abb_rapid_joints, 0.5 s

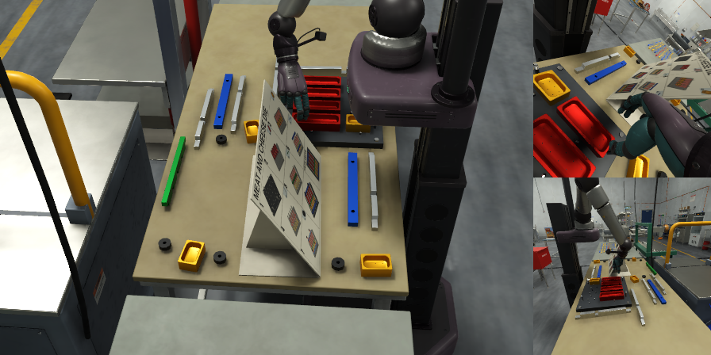R joints 72 71 33 108 -25 46 -131, 279 -151 954, -4 -1 -100, -28 96 0, 53, tips 15 13 124, 24 81 126, 6 81 125, -10 40 66, -22 40 59. Torso joints 931. Base. Camera 207 1258 2058, 9 -71 -70, -100 -9 -3
MoveAbsJ [71.8,70.7,32.6,107.6,-25.4,46.0,-130.8], vmax, fine, tool0;
g_MoveTo 53.4;
Set_thumb [14.6,12.6,124.4];
Set_index [24.1,81.1,125.5];
Set_middle [6.3,80.9,125.2];
Set_ring [-9.6,40.5,65.6];
Set_little [-21.9,39.8,58.7];
Set_torso [930.8];
Set_base [0.0,0.0,0.0];

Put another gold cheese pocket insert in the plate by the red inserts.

MoveAbsJ [51.3,76.9,38.9,92.1,-27.3,57.3,-131.9], vmax, fine, tool0;
g_MoveTo 53.3;
Set_thumb [14.4,12.5,124.4];
Set_index [24.1,81.3,125.5];
Set_middle [6.2,80.4,125.1];
Set_ring [-9.6,40.3,65.1];
Set_little [-20.9,38.8,59.6];
Set_base [-0.2,0.0,0.0];
